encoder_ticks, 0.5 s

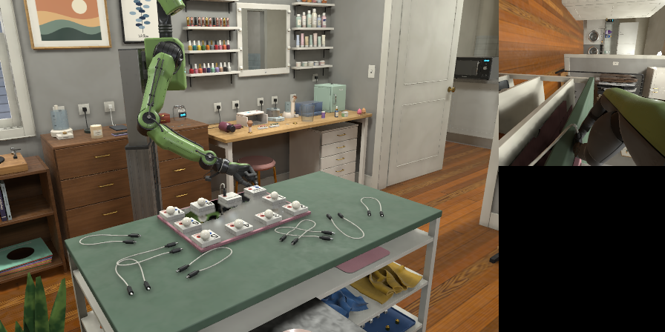R joints -22 39 81 7 -24, 421 -454 850, 61 -55 -57, 71 69 9, 0, tips 13 36 123, 16 58 125, 7 44 65, -10 41 57. Torso joints 834. Base. Camera 292 -2003 1415, 7 95 -29, 100 -8 -2
1799,2487,2972,2124,1775,0,13,36,123,16,58,125,7,44,65,-10,41,57,834,0,0,2048

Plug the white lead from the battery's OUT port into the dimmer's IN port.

1783,2506,3000,2104,1794,0,16,45,120,18,47,121,7,45,63,-10,43,56,834,0,0,2048
